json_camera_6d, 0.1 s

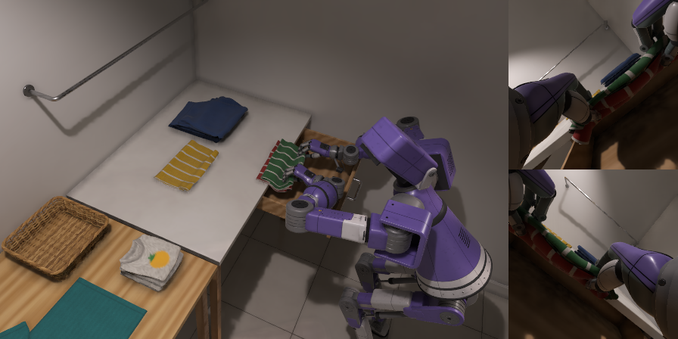R 212 -66 1835, -68 28 68, -65 -65 -39, 1, tips 16 38 125, 22 55 127, 3 53 126, -12 49 123. L 142 34 1724, -68 28 68, 54 82 20, 1, tips 16 -37 125, 22 -54 127, 4 -52 126, -13 -47 122. Base. Camera 2032, 5 -72 -69
{"right": {"position": [0.212, -0.066, 1.835], "rotation": [-0.333, 0.706, -0.625, -0.651, -0.651, -0.389], "gripper": 0.001, "thumb": [0.016, 0.038, 0.125], "index": [0.022, 0.055, 0.127], "middle": [0.003, 0.053, 0.126], "ring": [-0.012, 0.049, 0.123]}, "left": {"position": [0.142, 0.034, 1.724], "rotation": [0.503, -0.501, 0.704, 0.537, 0.819, 0.199], "gripper": 0.001, "thumb": [0.016, -0.037, 0.125], "index": [0.022, -0.054, 0.127], "middle": [0.004, -0.052, 0.126], "ring": [-0.013, -0.047, 0.122]}, "base": [0.000, 0.000, 0.000]}

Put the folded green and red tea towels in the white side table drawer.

{"right": {"position": [0.219, -0.062, 1.835], "rotation": [-0.333, 0.708, -0.623, -0.656, -0.648, -0.386], "gripper": 0.000, "thumb": [0.020, 0.078, 0.104], "index": [0.018, 0.028, 0.114], "middle": [0.005, 0.041, 0.120], "ring": [-0.011, 0.043, 0.119]}, "left": {"position": [0.148, 0.038, 1.723], "rotation": [0.503, -0.497, 0.706, 0.543, 0.818, 0.189], "gripper": 0.000, "thumb": [0.020, -0.076, 0.105], "index": [0.018, -0.027, 0.114], "middle": [0.005, -0.040, 0.119], "ring": [-0.012, -0.043, 0.119]}, "base": [0.000, 0.000, 0.000]}
